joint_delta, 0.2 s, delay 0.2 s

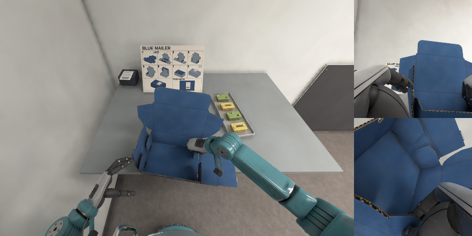R joints 23 25 -44 102 30 -57 -25, 448 -87 53, 28 -12 -95, 42 91 1, 0, tips 14 39 123, 19 51 125, 2 50 126. L joints -34 10 6 111 120 -35 -71, 312 170 106, 44 -75 -49, -83 -13 -55, 96, tips 15 12 123, 21 -106 124, 4 -106 126. Torso joints 390. Base. Head 0 48. Camera 121 0 645, 67 0 -75, 0 -100 0

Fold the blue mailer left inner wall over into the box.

R498500499499498502499500t501525489i500482491m502490494 L548518412488543572421500t500500500i501499500m500500500 B500500500
